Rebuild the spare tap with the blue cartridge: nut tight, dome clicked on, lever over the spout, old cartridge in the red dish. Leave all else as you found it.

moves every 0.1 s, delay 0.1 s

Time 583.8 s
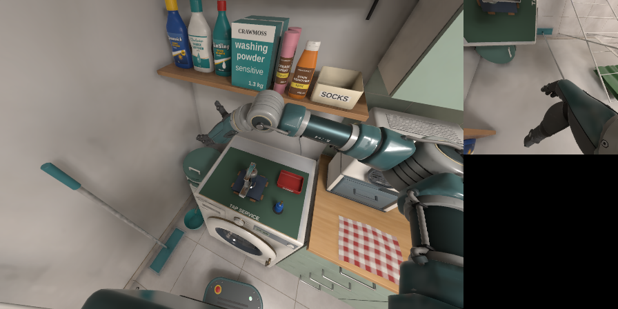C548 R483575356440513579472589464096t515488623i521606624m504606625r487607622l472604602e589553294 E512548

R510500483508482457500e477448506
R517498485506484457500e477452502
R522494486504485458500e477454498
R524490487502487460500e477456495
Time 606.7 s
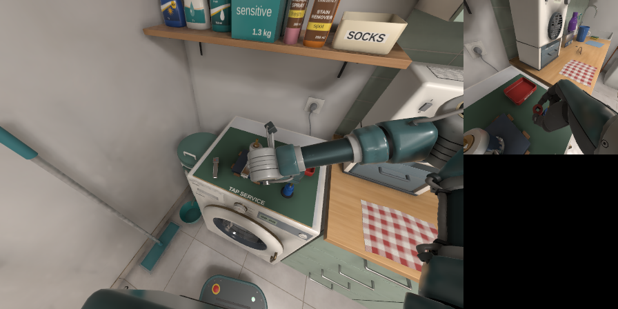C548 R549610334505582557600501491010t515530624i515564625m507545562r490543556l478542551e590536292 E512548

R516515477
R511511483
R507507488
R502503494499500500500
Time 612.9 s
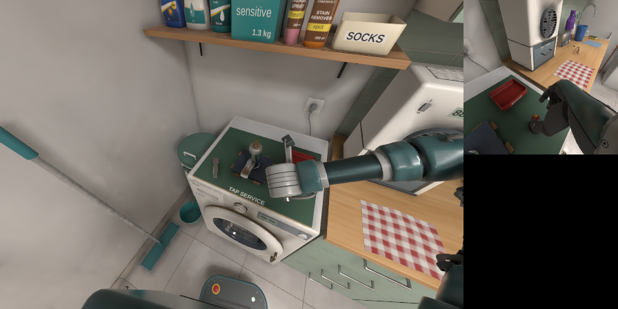C548 R558612327504583556600501491025t514519624i515575625m507543574r490540566l479539560e598537285 E512548

R499497499
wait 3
Rt500496501i501505502m499500505
Rt500487501i503515502m499504522
Rt501477500i505524500m498525542
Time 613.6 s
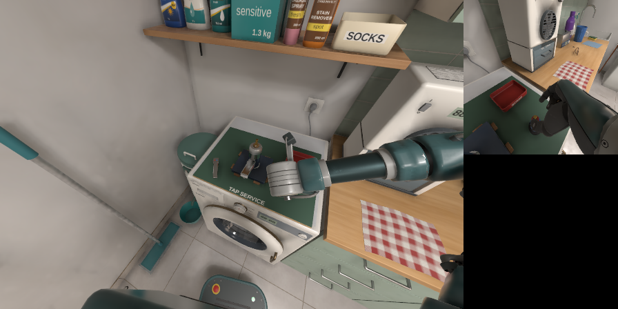C548 R558611327504583556600501491027t514518625i515577626m506543575r490540566l479539560e598536284 E512548

Rt501475498i506523497m500549542
Rt501482497i506515497m500549526
Rt500491498m502535507
Rm501519500
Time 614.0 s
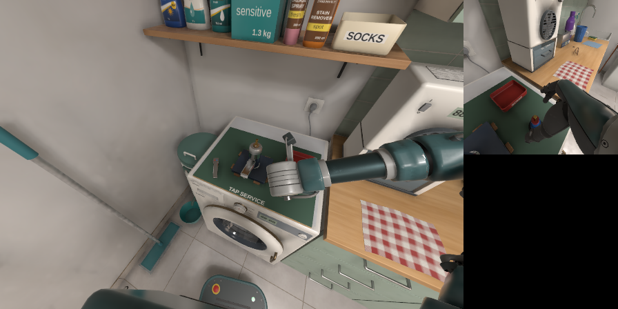C548 R558611327504583556600501491090t515491624i522604625m505587625r490540566l479539560e598536284 E512548

Rm501510500
hold
hold
R491498506t500507502i500495502m500498500
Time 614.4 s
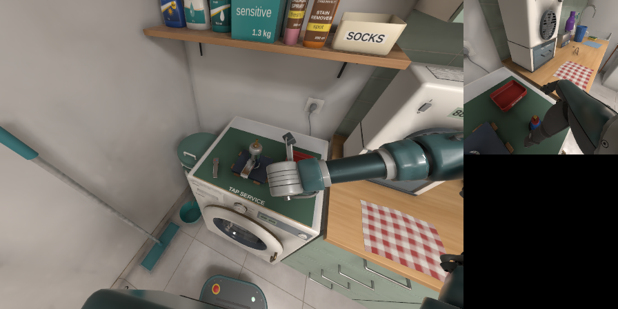C548 R558611327504583556600501491096t515487623i524606624m506606625r490540566l479539560e598536284 E512548

R483496513t500512501i500489501m500492499
R475494521t500514501i500487501m500488500
R471493526t500510500i500490500m500488500
R467492529499500500500t500504500i500497500m500494501
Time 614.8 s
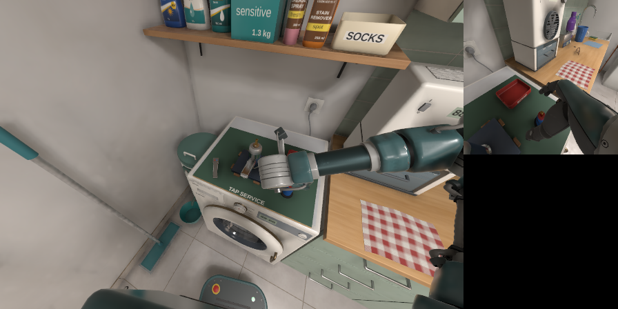C548 R552610333505583556600501491082t515499625i524595626m506599625r490540566l479539560e592536289 E512548

R465492530t500502500i500497500m500495500
R464492531t500504500i500499500m500499500
R465492531500499500500t500508500i500498500m500497500r500500498l500501498
R469492527t500501500i500501500m500499500r500499500l501500500e471498513
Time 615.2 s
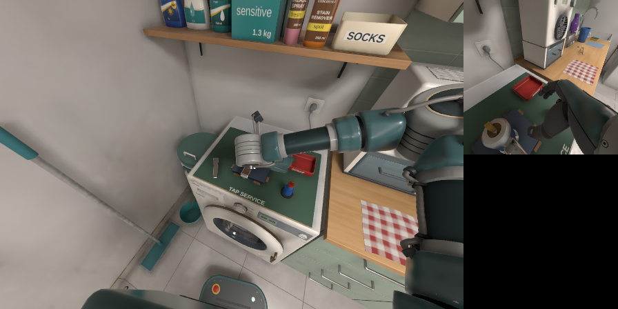C548 R537607346505584555600501491071t515505625i524590626m506591625r490540566l479539560e579536298 E512548

R474494523500499500500t500497500i500499500m500499500r500500501e474498510
R481498518r500500501l500500501
R489503513
R495503506
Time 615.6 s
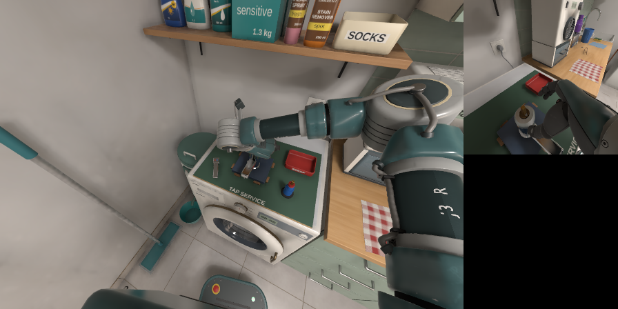C548 R527604357504584554600501491069t515505625i524589626m506590625r490540566l479539560e568535303 E512548

hold
R499500499
hold
hold
hold
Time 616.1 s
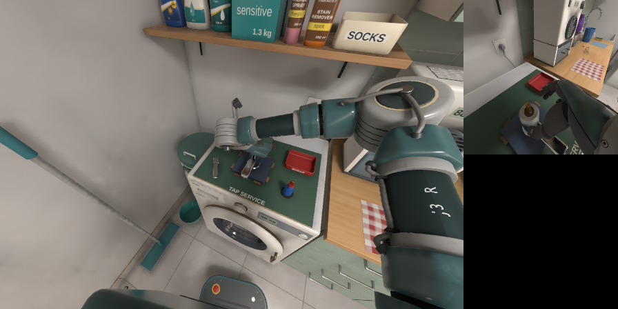C548 R526605358504584554600501492070t515505625i524589626m506590625r490540566l478539560e566536304 E512548

R499506503
R499512507
R499516509499500500500
R499516509
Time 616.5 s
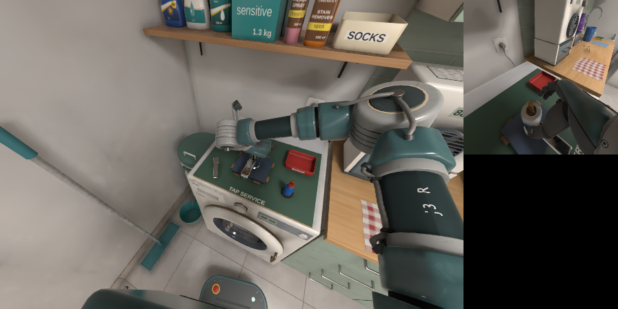C548 R526609361504584554600501492070t515505625i524589626m506590625r490540566l478539560e565538304 E512548

R499514508
R499510505
R499505502
R499501500
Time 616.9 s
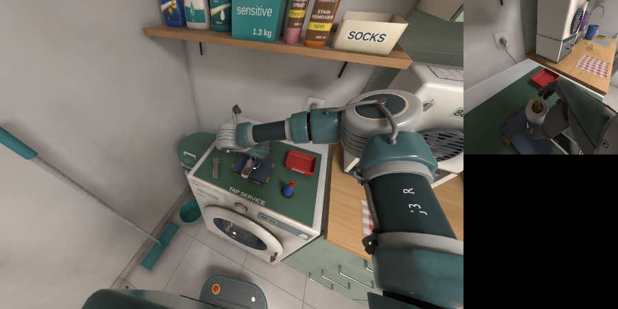C548 R526614364504584554600501492070t515505625i524589626m506590625r490540566l478539560e563542306 E512548

hold
Rt500502500i500499500m500497500
Rt500508500i500493500m500492500
Rt500511500i500490500m500488500
Rt500511500i500490500m500488500
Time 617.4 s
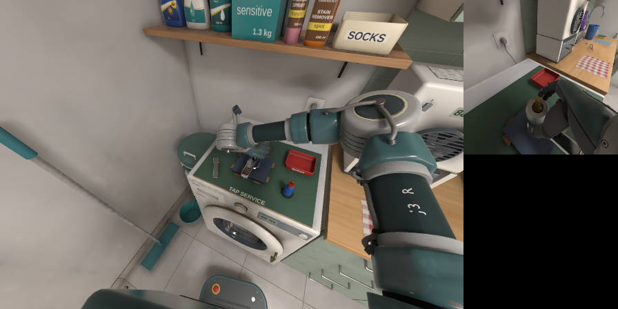C548 R526615364504584554600501492060t515509625i524584626m506584626r490540566l478539560e563542306 E512548

Rt500510500i500489500m500489500
Rt500506499i500497499m500497499
Rt502525495i499490498m500489496r500500497l501500498
Rt504542487i498482496m500481493
Rt505546484i498479495m499479492r500500497l501500497
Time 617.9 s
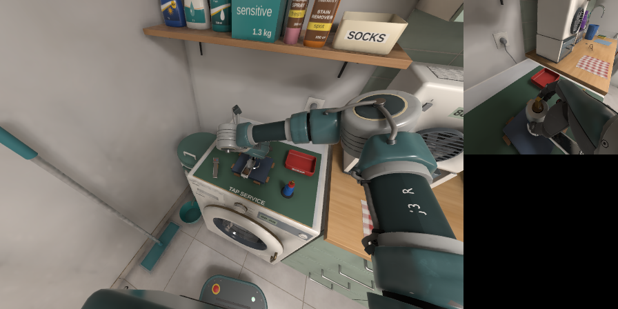C548 R526615364504584554600501492048t515514625i524578625m506577625r490540565l479539559e563542306 E512548

Rt505547482i498475494m499474491r500500497
Ri498474494r500500497l501500498
Rr500500497l500500498
Rr500500497l500500498
R499499499500500500500
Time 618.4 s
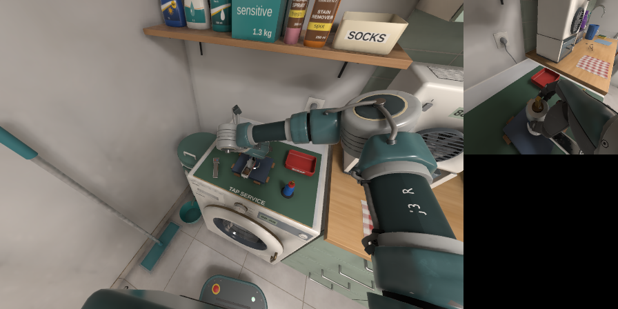C548 R526615364504584554600501492046t515516624i525577626m506577625r490540561l479539555e563542306 E512548

Rt505545483i497476494m499476492r500501498l500501498
R499498499t505543484i497478494m499477492r500501498l500501498
R499491499t505542486i497478495m500478493l500501498
R499482499t505541486r499501499
R499474499l500501499
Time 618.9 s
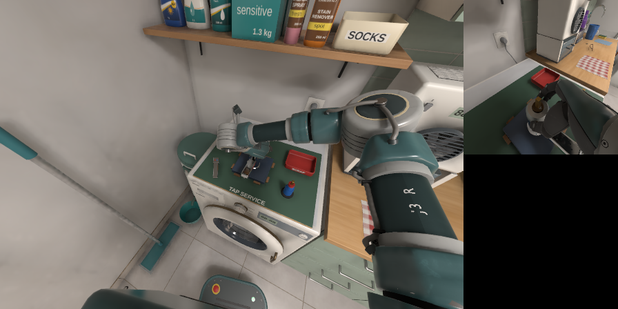C548 R526614364503585553600501492046t514516624i524577626m506577625r491541557l479540552e564541305 E512548

R499477499
R499479500i498479495m499479493r500501499l500501499
R499479500
R499479499
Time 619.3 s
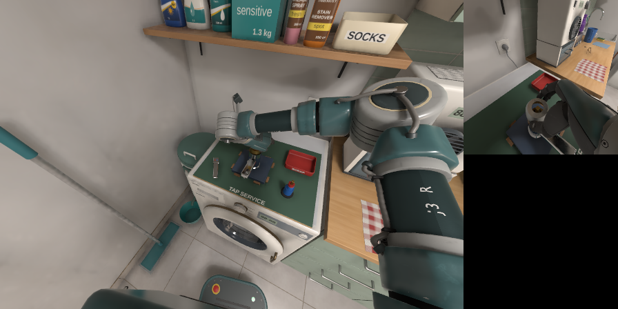C548 R526604364503584554600501492046t516516624i524577626m506577625r490542557l478542551e565536304 E512548

R497479500
R491484505500499500500
R484491513500498500500
R474499522500497500500
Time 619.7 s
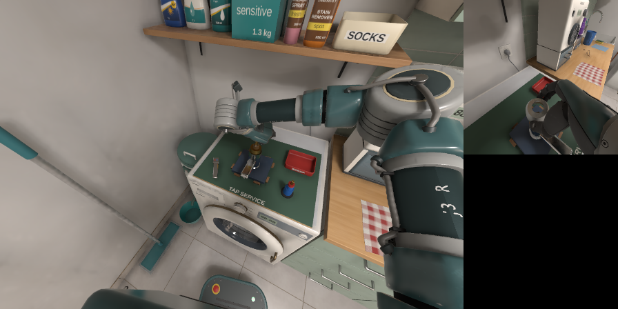C548 R524595365503584554600501493046t516516624i524577626m506577625r490542556l478542551e564531303 E512548

R467505528501496500500
R466514529501495500500
R469523527501494500500e471532510
R474532522501493500500e480548509
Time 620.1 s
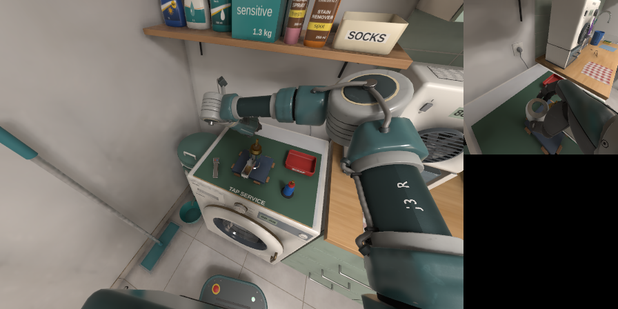C548 R512598377500584554600501498046t516516624i524577626m506577625r490542556l478542551e551536307 E512548

R479541517501494500500e484554506
R484545513501494500500
R486546511501494500500e486555498
R487545510501495500500e486558494
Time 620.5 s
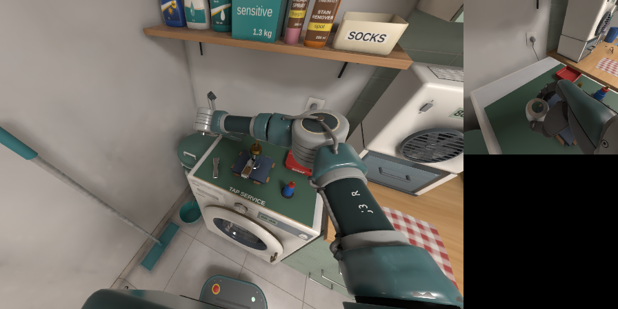C548 R503614385495584553600501507046t516516624i524577625m506577625r490542556l478542551e543555309 E512548

R489546509500496500500e482543492
R490538509501496500500e481525493
R491530506501496500500e483519494
R494522503
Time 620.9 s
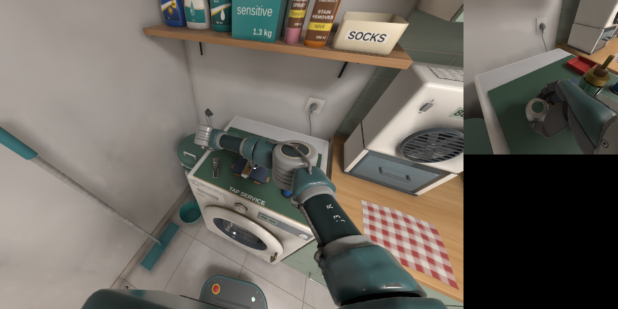C548 R498633390492584553599501514046t516516624i524577625m506577625r490542556l478542551e536573307 E512548

R498517501
R499513500500499500500
R500510499
R500505499
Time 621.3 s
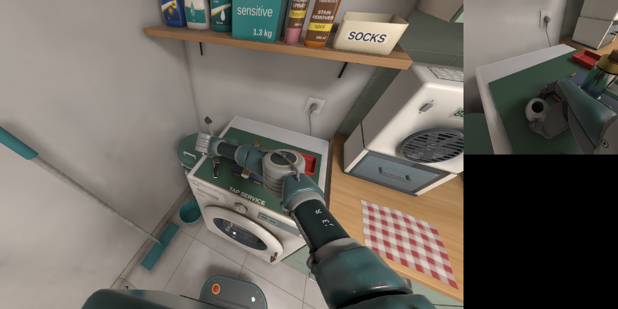C548 R496642391490584553599501516046t516516624i524577625m506577625r490542556l478542551e531578305 E512548

R500501498
hold
hold
hold
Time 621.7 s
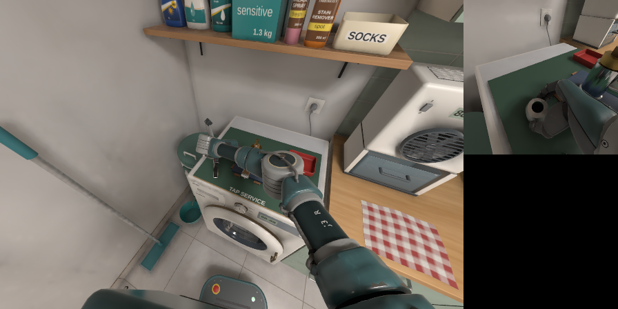C548 R496643391490584553599501516046t516516624i524577626m506577625r490542556l478542551e531579305 E512548

hold
hold
R501499499
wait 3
Rt501522496i499489498m500489497
Rt499500500i500499500m500499500
Rt500499500i500501500m500501500
Rt500499500i500502500m500502500
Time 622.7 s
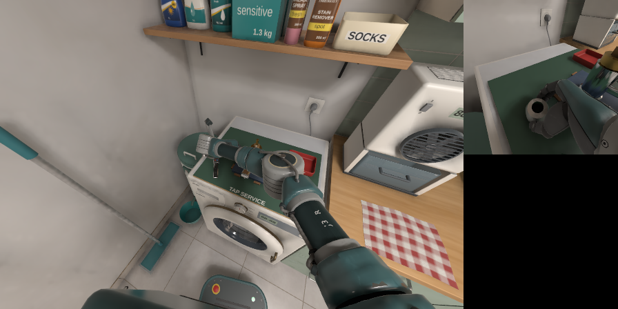C548 R497643391490584553599501516048t515514625i524577626m506577625r490542556l478542551e531579305 E512548

Rt501500500i500502500m500502500
Rt500499500i500503500m500502500
Rt500493499i500508500m500507500r500500503l500499503
Rt500490500i500512500m500512500r500499504
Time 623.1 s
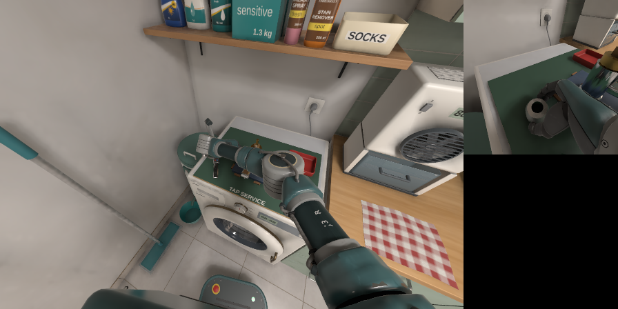C548 R497643391490584553599501516054t515512625i524581626m506580626r490542556l478542551e531579305 E512548

R500500499t500493500i500508500m500509500r500498507l501498506
Ri499502500m500503500l501499503
Rt500501500r500500504l500500503
Rr500500502l500500502
